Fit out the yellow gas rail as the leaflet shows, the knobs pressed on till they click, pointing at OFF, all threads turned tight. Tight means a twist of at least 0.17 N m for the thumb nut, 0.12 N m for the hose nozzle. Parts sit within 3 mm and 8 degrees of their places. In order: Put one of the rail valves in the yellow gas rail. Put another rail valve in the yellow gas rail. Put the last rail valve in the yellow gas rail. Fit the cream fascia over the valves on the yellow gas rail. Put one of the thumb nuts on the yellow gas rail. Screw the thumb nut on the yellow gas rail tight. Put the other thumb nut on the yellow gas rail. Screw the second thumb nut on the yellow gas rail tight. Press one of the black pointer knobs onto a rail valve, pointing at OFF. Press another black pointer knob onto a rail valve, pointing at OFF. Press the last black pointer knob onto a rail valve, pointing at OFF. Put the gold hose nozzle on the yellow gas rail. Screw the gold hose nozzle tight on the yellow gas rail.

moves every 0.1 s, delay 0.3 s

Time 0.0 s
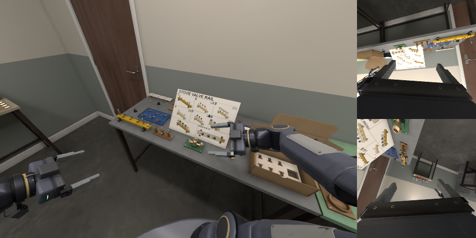C539 R534598336417543536480536409110e565539246 L422599307551549571426483565110e437541209 E487539

hold
R500498500 L500498500
R500494500e500494500 L500493500e500494500
R500487499e500487500 L500487499e500487500
R500482499e500481500 L500482499e500481500
R500477500e500479499 L500478500e500479499
R500473500e499479498 L500473500e501480498
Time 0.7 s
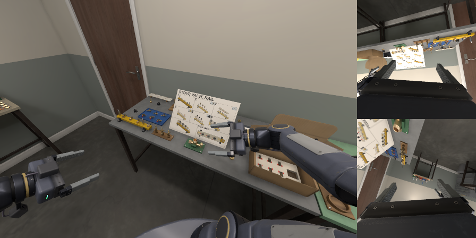C539 R534597336417543536480536409110e565539246 L422599307551549571426483565110e437541209 E487539

R500475499e499480498 L500475500e501480499
R501479499e500480500 L500478499e501480500
R500480500e500480500 L501480500e500480500
R500480500e500479501 L501480500e500479500
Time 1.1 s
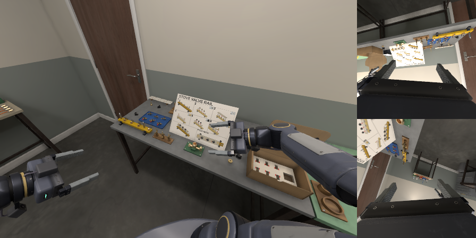C539 R534596336417543536480536409110e564539245 L422597307551549571426483565110e437541208 E487539

R500480500e500479501 L500481499e500479501
R500480500e500480500 L500480499e500479501
R500479500e500479500 L500479500e500479500
R500480499e500480500 L500480500e499480500
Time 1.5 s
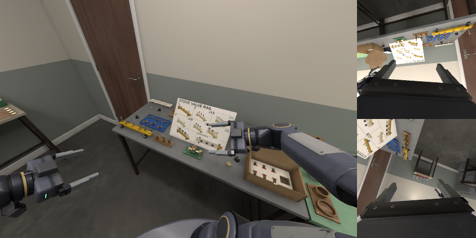C539 R534596336417543536479536409110e564540246 L422597307551549571426483565110e437542208 E487539

R500480499e500480500 L500480500e499480500
R500480500e500480500 L500480499e500480500
R500479500e500479500 L500479499e500479500
R500479500e500479500 L500479500e500479500
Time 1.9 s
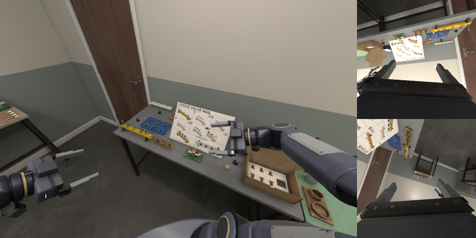C539 R534596336417543536480536409110e564540246 L422597307551549571426483565110e437542208 E487539

R500480499e501479500 L500480500e499479501
R500484499e501479502 L500484500e498478502
R500490500e501484503 L500490499e498484502
hold
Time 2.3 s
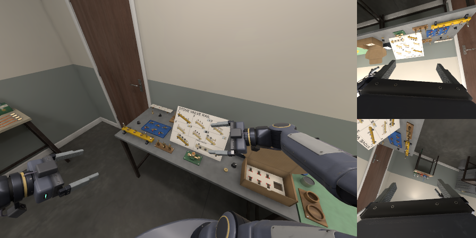C539 R534596336417543536480536409110e564540246 L422598307551549571426483565110e437542208 E487539

hold
hold
hold
hold
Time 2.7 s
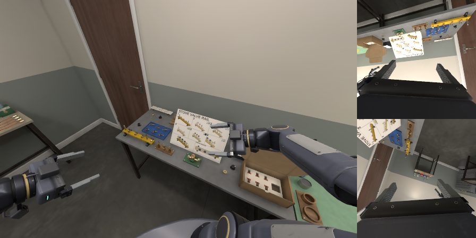C539 R534598336417543536479536409110e565539246 L422599307551549571426483565110e437541209 E487539

L500499500 B501501499
B507504496
B517510489
B529518482
B539524475
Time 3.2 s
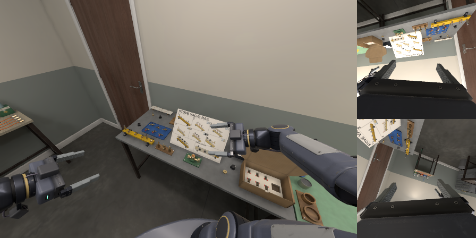C539 R534598336417543536480536409110e564539247 L422599307551549571426483565110e436541210 E487539

B546528471
B552530467
R500500500 B553531466
B552531467
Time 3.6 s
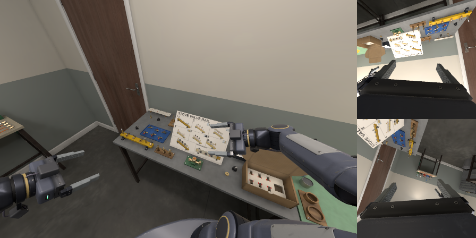C539 R534598336417543536480537409110e565539247 L422599308551548571426483565110e437541209 E487539

B549529469
B544526472
B535521478
B526516484
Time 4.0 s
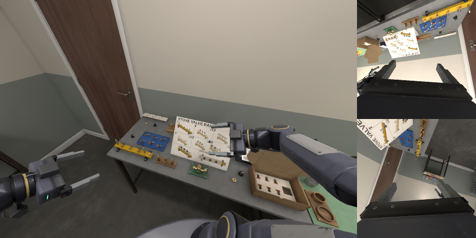C539 R534598336417543536480536409110e565539246 L422599307551549571426483565110e437541209 E487539

B513508492
hold
hold
hold
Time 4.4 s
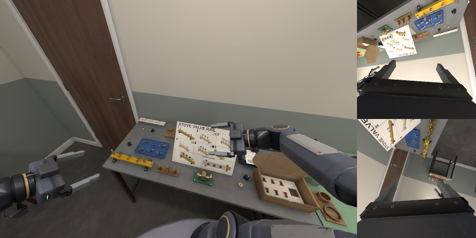C539 R534598335417544536480536409110e566539245 L422599307551549571426483565110e438541207 E487539

hold
hold
hold
hold
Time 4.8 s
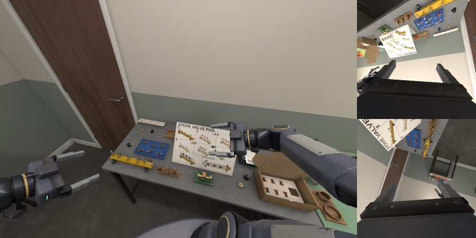C539 R534598336417543536480536409110e565539246 L422599307551549571426483565110e437541209 E487539

L501505504498500503492
L503511509496500507471
L505519516493499512500
L506527523490499517460
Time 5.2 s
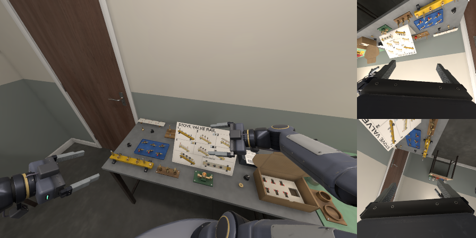C539 R534598336417543536480536409110e565539246 L422599307551549571426483565110e436541209 E487539

L508536530488500522460
L510540533487501525460
L512536529490504524469
L513531524493507521500
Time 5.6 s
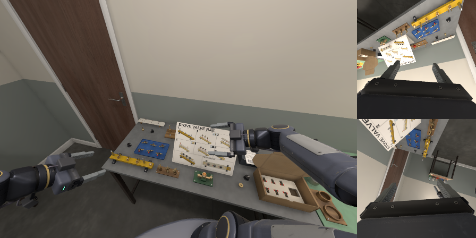C539 R534598336417543536480536409110e565539246 L425612318535570562431474568066e431540215 E487539

L516530522495510519493
L522532523497515519500
L529535525498522521500e473511558
L532536524498526521500
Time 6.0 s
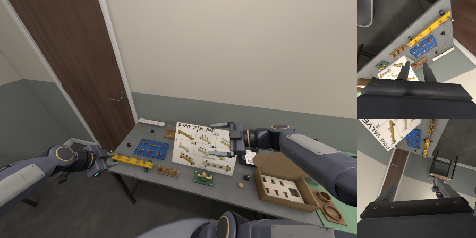C539 R534598336417543536479536409110e565539246 L430625328517585551446465576030e419540231 E487539

L535538523498528521500
L533538521497527520500
L534540521495526522500
L532540520493523523500
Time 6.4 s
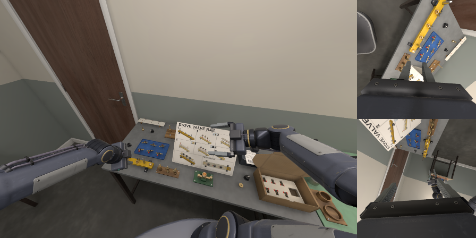C539 R534598336417543536479536409110e565539246 L443640339506590543487458590030e411546258 E487539

L532541519491523524500
L528540517490520522500
L525538515490516520500e540535551
L520533511491512516500e535533539
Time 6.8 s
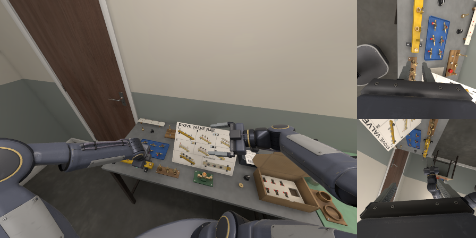C539 R534598336417543536479536409110e565539246 L458658348491593535534470589030e422556288 E487539

L514526508494509511500e527526526
L507516504497505506500
L503510501498502503500
L501504500499501501500
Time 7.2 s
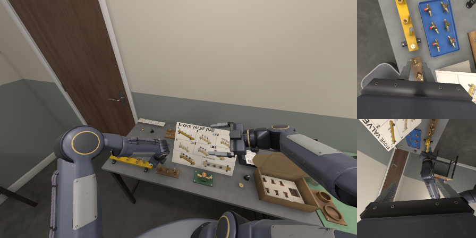C539 R534598335417543536479536409110e564539245 L467674354472593525558495581030e437570305 E487539

hold
hold
hold
hold
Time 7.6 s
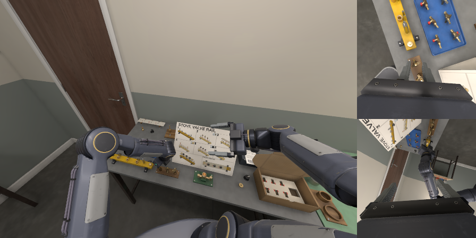C539 R534598335417543536480536409110e564539246 L469678356469592524561500579030e440572307 E487539

hold
L499499498
hold
L499499498
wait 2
L499501499
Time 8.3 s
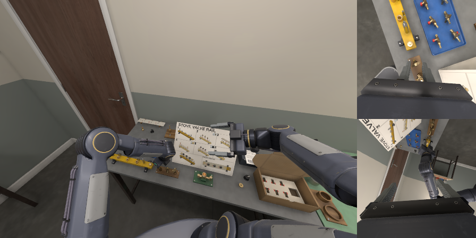C539 R534598335417543536480536409110e564539246 L469678355469592524561500579030e440572307 E487539

L499504499
L499508499
L499511499
L499512500
L499512500501500500500
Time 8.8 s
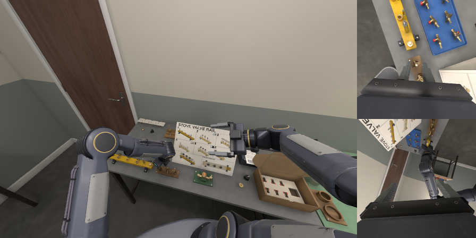C539 R534598335417543536480536409110e564539246 L469681355469592524561500579030e440573308 E487539

L499509499
L499505499
hold
hold
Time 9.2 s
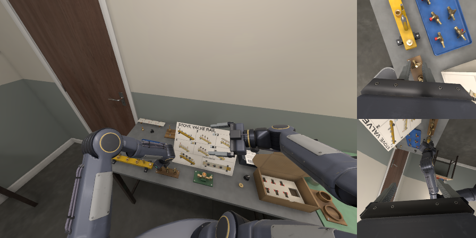C539 R534598335417543536480536409110e564539246 L468685356469592524561500579030e441576310 E487539

L500499499500500500470
hold
hold
hold
hold
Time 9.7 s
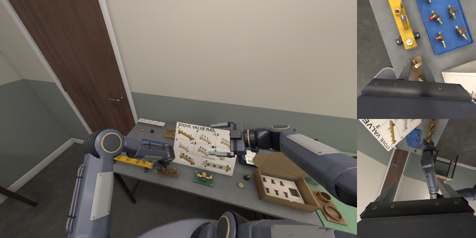C539 R534598335417543536480536409110e564539246 L468686356469592524561500579022e442576310 E487539

hold
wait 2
L499496499
L499492499
L499486499
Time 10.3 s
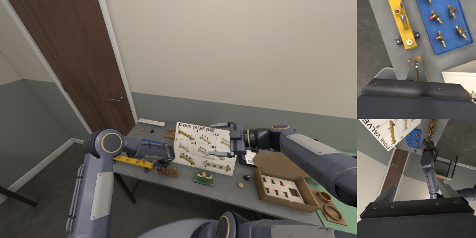C539 R534598335417543536480536409110e564539246 L469686356469592524561500579005e442576310 E487539

L498480499500502500500
L493476498500506500500e485486489
L487474497500511500500
L479475495500517500500
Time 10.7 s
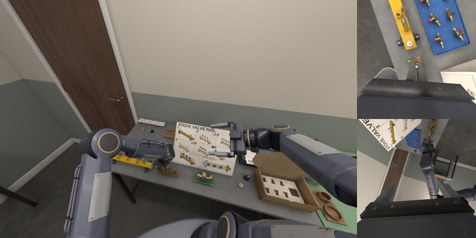C539 R534598335417543536480536409110e564539246 L468680356469592524562500578005e440573308 E487539

L472477494500523500500
L465480493500530500500
L460482493500533500500
L457484495500534500500
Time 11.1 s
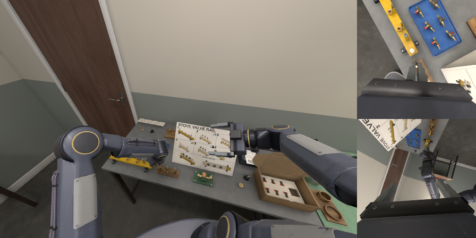C539 R534598335417543536480536409110e564539246 L458669354478592533583500556005e428564299 E487539

L456486497500534500500e451497461
L458491502500533500500e450509468
L460495507500531500500e454518476
L462500513500530500500e457526484
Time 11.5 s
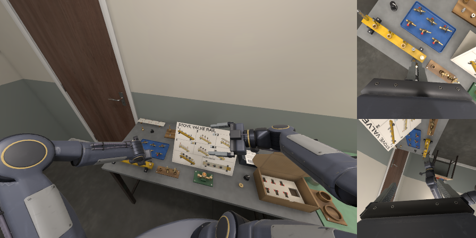C539 R534598336417543536480536409110e565539246 L442663352495592539599500514005e408559282 E487539

L463505518500531501500e459537493
L464510521500532501500
L466515524501531500500
L470518525501529500500
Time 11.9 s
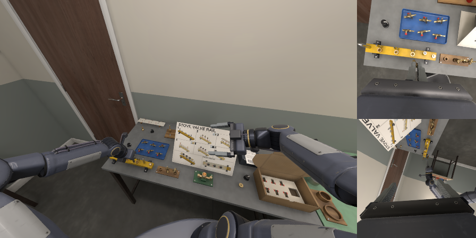C539 R534598336417543536480536409110e565539246 L425663358513592537595499469005e389571275 E487539

L476518521501523501500
L483516515501517501500
L491511508501510501500
L496507503500505501500
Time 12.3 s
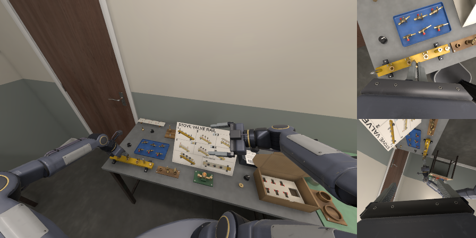C539 R534598335417543536480536409110e565539246 L412670368527592529574499433005e379592279 E487539

hold
hold
hold
hold
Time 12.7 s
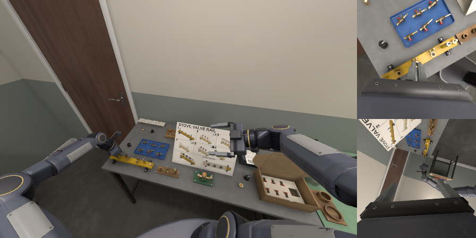C539 R534598335417543536480536409110e565539246 L409674371529592526567499426005e378597282 E487539

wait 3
L501499499
L502500499
L502502500501500500500
L502503500
L501504499
L501504499
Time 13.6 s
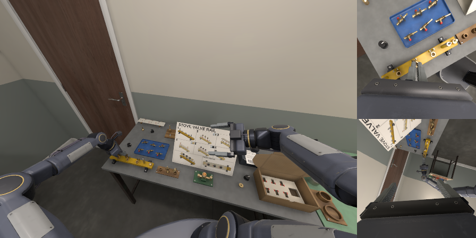C539 R534598335417543536480536409110e565539246 L410674371529592526567500426005e378597282 E487539

L501504499
L501504499
L501504499
L500504499
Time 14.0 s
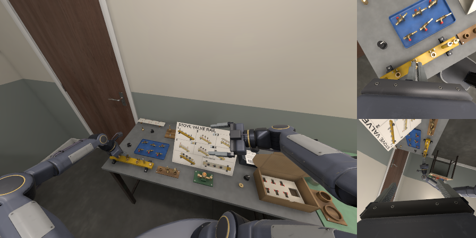C539 R534598335417543536480536409110e565539246 L410677371529592527567500426005e378598282 E487539

L500504499
L501503499
L501502499
hold
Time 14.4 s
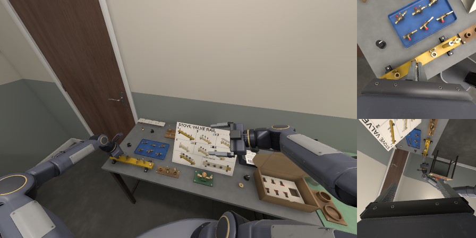C539 R534598335417543536480536409110e565539246 L410679371529592527567500426005e378599283 E487539

hold
L501499499501500500519
hold
hold
